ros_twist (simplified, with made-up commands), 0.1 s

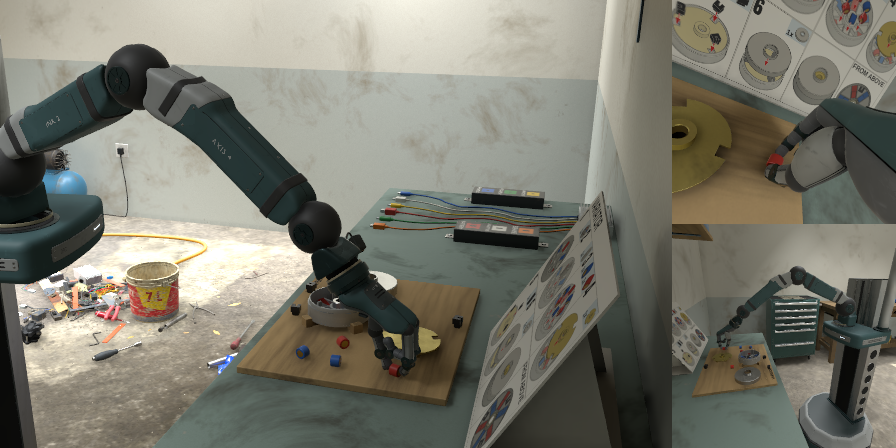R 746 -207 851, 8 14 -99, 86 -51 0, 4, tips 15 33 124, 15 61 125, 6 44 74. Base. Camera 773 -1189 1382, -11 95 -31, 99 12 0

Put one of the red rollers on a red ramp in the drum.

twist: {linear: {x: 0.000, y: 0.000, z: 0.000}, angular: {x: 0.00, y: 0.00, z: 0.00}}
gripper: {position: 0.000}
thumb: {thumb_x: 0.000, thumb_y: -0.010, thumb_z: 0.000}
index: {index_x: 0.000, index_y: 0.000, index_z: 0.000}
middle: {middle_x: 0.000, middle_y: 0.000, middle_z: 0.000}
cmd_vel: {linear: {x: 0.000, y: 0.000}, angular: {z: 0.00}}
